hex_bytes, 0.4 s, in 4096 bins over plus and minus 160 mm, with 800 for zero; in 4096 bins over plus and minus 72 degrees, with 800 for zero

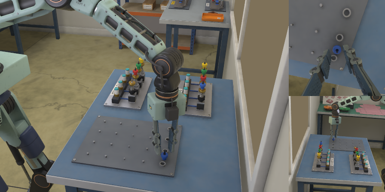R 64 630 760, 1 100 0, 95 0 33, 31. Base. Camera 673, 0 51 86, 100 0 0

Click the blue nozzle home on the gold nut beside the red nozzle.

8007FD8D9800800800C5C800800800
